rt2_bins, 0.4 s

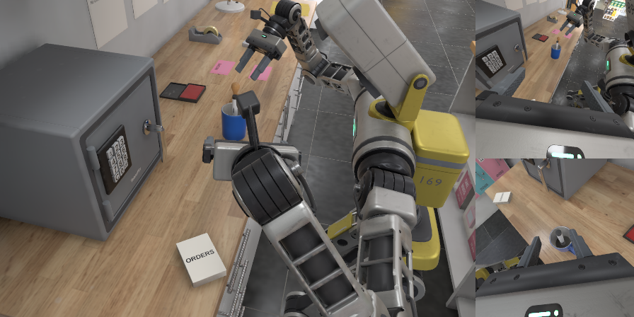R 422 -182 208, 41 62 -67, 82 -57 -3, 56. L 304 321 332, 29 -86 -42, -95 -29 -8, 110. Camera 203 798 702, 18 -75 -63, -97 -26 2

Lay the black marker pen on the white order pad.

0 133 132 113 114 132 129 125 128 128 128 128 128 128 0
